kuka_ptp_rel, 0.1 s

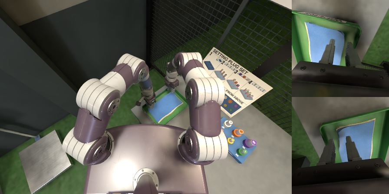R joints -3 60 35 55 -10 40 -116, 489 -188 63, -15 -12 -98, -78 -60 19, 29. L joints -30 48 43 73 29 22 -51, 363 -30 63, -15 -13 -98, 78 60 -20, 29. Torso joints 894. Base. Head 0 63. Camera 7 -1 899, 45 0 -89, 0 -100 0

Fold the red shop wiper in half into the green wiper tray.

R: PTP_REL {A1 0.52, A2 -2.91, A3 1.45, A4 2.26, A5 1.03, A6 -2.58, A7 -1.24}
L: PTP_REL {A1 -1.17, A2 -1.15, A3 -1.12, A4 2.56, A5 -4.00, A6 -1.68, A7 5.03}
